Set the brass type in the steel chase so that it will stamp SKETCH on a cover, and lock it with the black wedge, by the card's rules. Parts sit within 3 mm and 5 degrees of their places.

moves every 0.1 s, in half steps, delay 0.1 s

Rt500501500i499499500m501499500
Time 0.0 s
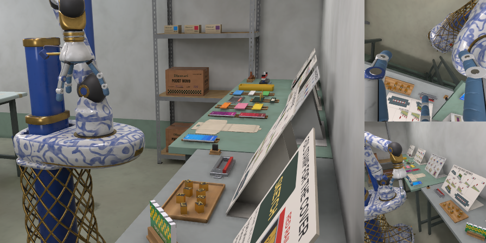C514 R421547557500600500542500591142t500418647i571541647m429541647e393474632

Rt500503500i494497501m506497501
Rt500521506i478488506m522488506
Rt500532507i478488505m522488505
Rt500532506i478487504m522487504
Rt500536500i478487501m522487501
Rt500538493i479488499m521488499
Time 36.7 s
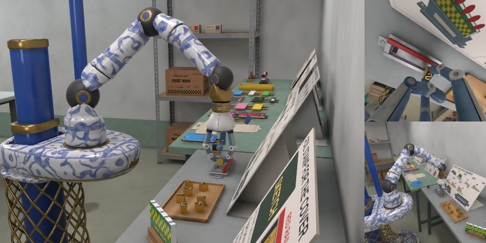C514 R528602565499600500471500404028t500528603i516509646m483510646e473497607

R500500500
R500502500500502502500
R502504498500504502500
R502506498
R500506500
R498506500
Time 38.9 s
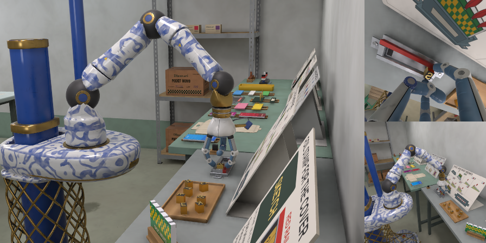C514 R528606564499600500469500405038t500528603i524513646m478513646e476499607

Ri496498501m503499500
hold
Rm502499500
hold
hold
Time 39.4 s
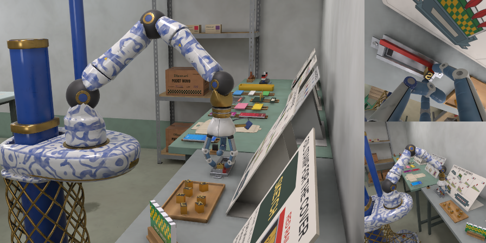C514 R528606564499600500469500405036t500528603i522512647m479513647e476499607

hold
R498490500
R498482498
R497478490500492500500
R494478477500480502500
R488486455500460500500
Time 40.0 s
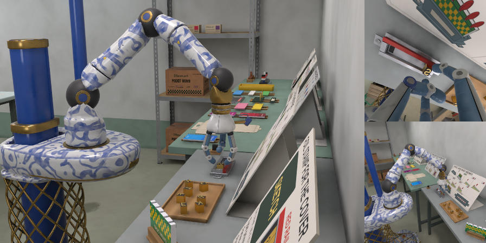C514 R528603563499600500471500404036t500528603i522512647m479512647e474497606

R481496434502442500500
R477500416502426500500e499498440
R474498406500416500500
R472498401500412498500
R470500401500410498500
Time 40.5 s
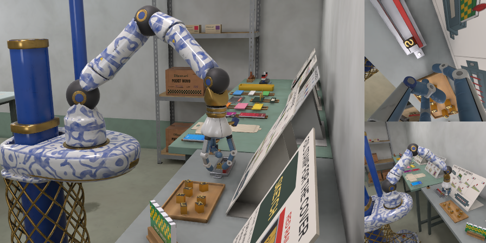C514 R521601542499600500535500406036t500528603i522512647m479512647e473496593

R472500401500410500500
R472500401500412500500
R470500401500412500500
R470500401500412498500
R470500401498410498500
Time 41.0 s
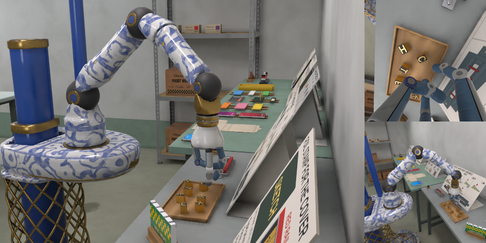C514 R514602519499600501589501454036t500528603i522512647m479512647e469498572

R472500403498412498500
R475500414498420500500
R478500424498432500500e488526451
R484502447500452500500
R490502469500470498500
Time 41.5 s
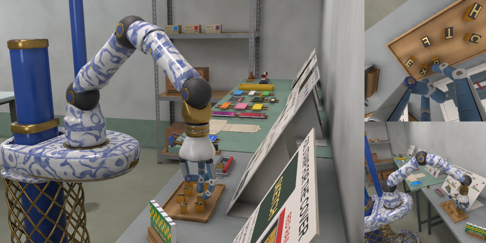C514 R506602493500600500595500531036t500528603i522512647m479512647e464504554

R495500486498486498500
R498500496498496500500
R500500500
hold
hold
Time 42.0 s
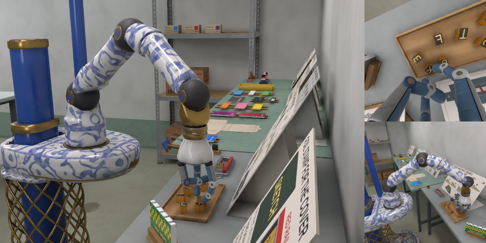C514 R506602491500600500592500540036t500528603i522512647m479512647e463506551

R500508502500498500500
R502518504
R500522504
R500518502
R500514500
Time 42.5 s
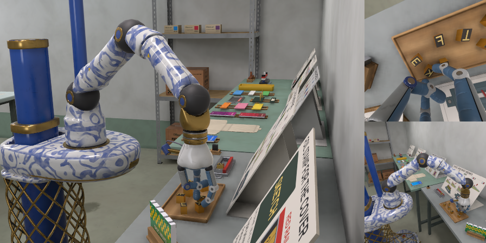C514 R506606491500600500591500541036t500528603i522512647m479512647e464507551

R500512500
hold
hold
hold
Ri495497500m504497500
hold
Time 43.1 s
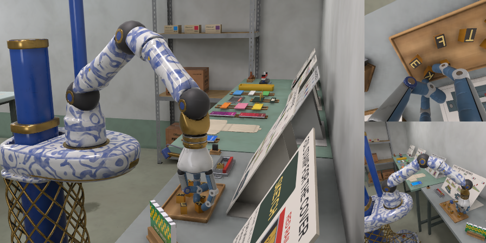C514 R506608491500600500591500541036t500528603i522512647m479512647e464508550

hold
Rm502499500
R500500500i498499500
Ri497499500m503499500
Ri496499499m504499499
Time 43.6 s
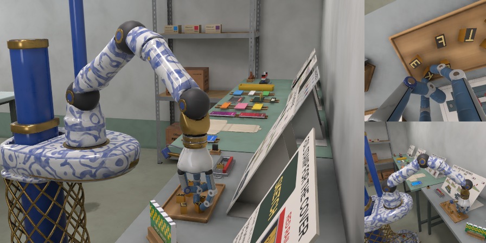C514 R506608491500600500591500541029t500528603i517510647m483510647e464508550

Ri495499499
Ri495499498m505499498
hold
Ri495499497m505499497
Rm506500497
R500498500
R500490500
R500480500
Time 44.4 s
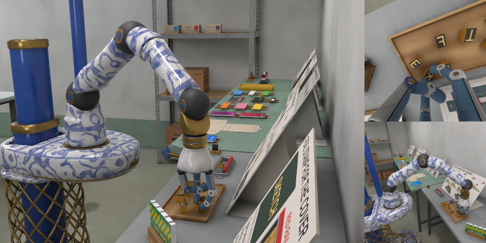C514 R506608491500600500591500541028t500528603i517509646m484509646e464508550

R500468500
R500462502
R503466510500508500500
R508474525500520500500
R514484547500540500500
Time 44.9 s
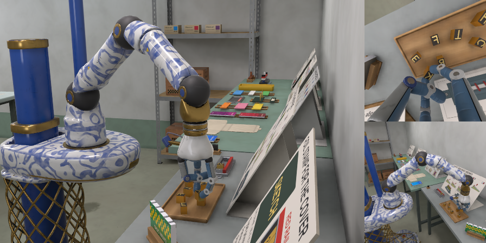C514 R506600492500600500592500539028t500528603i517509646m484510646e463504553

R520494570500558500500
R525498588502574500500
R528500599502584500500
R530500605502588500500
R530498605502588500500e520482580
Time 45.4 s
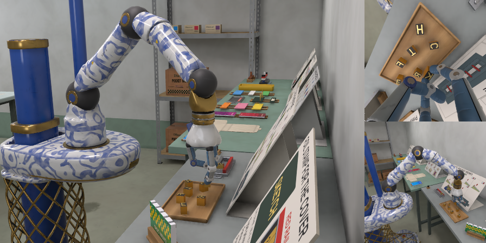C514 R512598511500600500599499484028t500528603i517509646m484510646e466497567

R530498605502588500500
R530498605502588502500
R530498603502588502500
R530500605502588500500
R529500607500590500500
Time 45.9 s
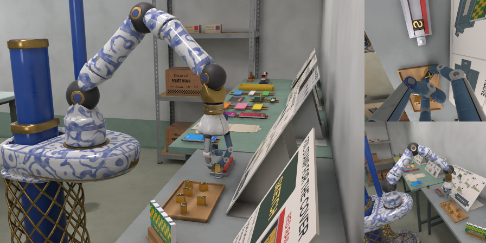C514 R520598539500600500556500417028t500528603i517509646m484510646e470494587

R530500603500588500500
R527500592502580500500
R522502580502568500500
R515506557502548500500
R509512535500530500500
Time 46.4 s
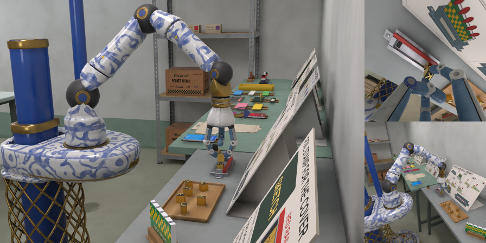C514 R528598564500600500484500401028t500528603i517509646m484510646e471494605

R505516514500514500500
R502516504
hold
hold
hold
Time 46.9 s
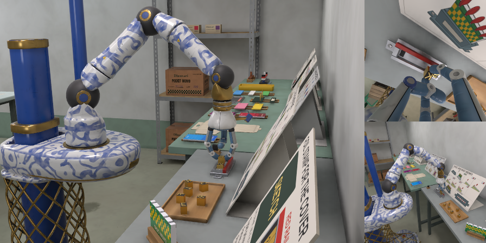C514 R529602569500600500471500404028t500528603i517509646m484510646e473496608

R500500500500502500500
R500502498500506498500
R498504498498508496500
R498506498
R500506500
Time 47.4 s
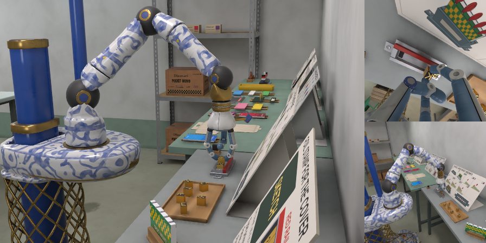C514 R529603568502600499467500405028t500528603i517509646m484510646e472496608

R500506500
R500506500
R500508500
R498508498
R498506496
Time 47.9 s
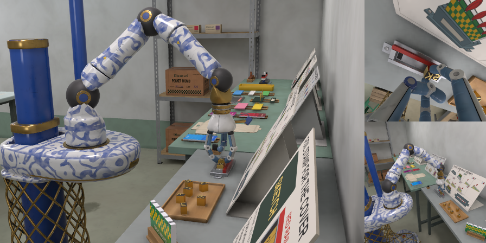C514 R529605569502600499467500406028t500528603i517509646m484510646e473496608

R498506494
hold
R498504498
hold
R500500500
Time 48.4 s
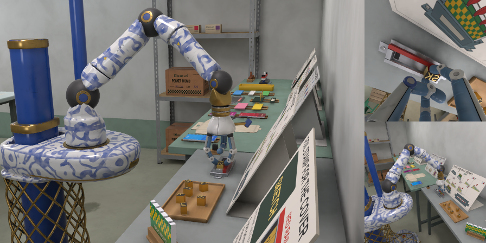C514 R529606568502600499467500406028t500528603i517509646m484510646e474497608

hold
hold
Ri506503500m494503500
Ri510506500m490506500
Ri510506499m490506499
Ri506504500m494503500
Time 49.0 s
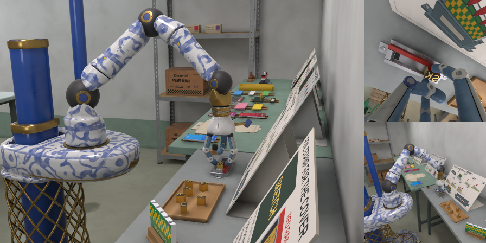C514 R529606568502600499467500406037t500528603i523512646m478513646e474497608

R500500500i499500501m501499501
Ri496498501m504498501
Rm504498501
Ri497498500
Ri498499500m501499500
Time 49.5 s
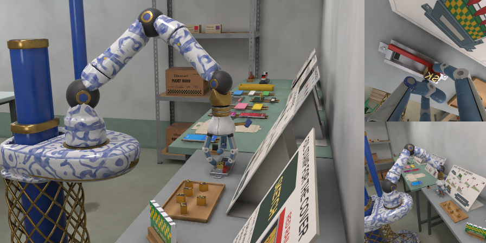C514 R529606568502600499467500406037t500528603i523513647m478513647e474497608

hold
hold
R500490500
R498482498e493496507
R495476488500506500500
R488476473500514500500
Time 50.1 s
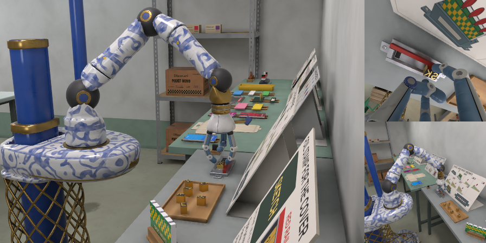C514 R529604567502600499467500406036t500528603i521512647m478513647e473497608

R480474444502524500500
R470472419502534500500
R462472397502544502500
R457474384500552502500
R454486378500554502500
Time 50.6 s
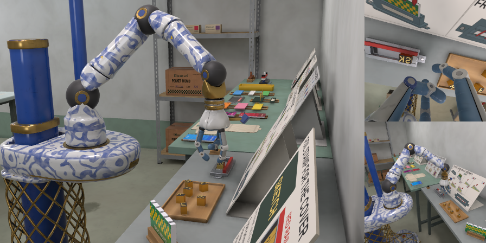C514 R522597551502600500444501417036t500528603i521512647m478513647e472495602

R452498376500552500500
R454510374500552500500
R454516376500554500500
R454522378500554502500e526548426
R454522378500552500500e522552422
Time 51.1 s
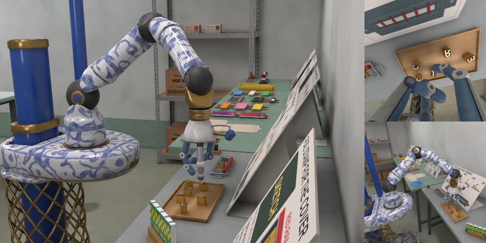C514 R508598515501600500409501458036t500528603i521512647m478513647e477501585

R459520388500546500500
R464516405498540500500
R473510432498530500500
R483506459498518500500
R493502481498508500500
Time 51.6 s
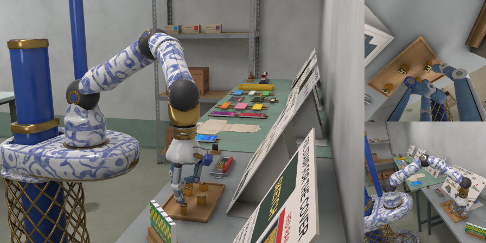C514 R499602491500600501400500493036t500528603i521512647m478513647e479513566

R498500496
hold
hold
R506502504
R509504509
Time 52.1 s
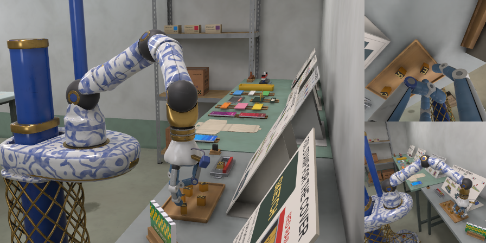C514 R498602489500600500400500495036t500528603i521512647m478513647e479514564

R509510509498498500500
R507516507
R504518504
R502516502
R500512500
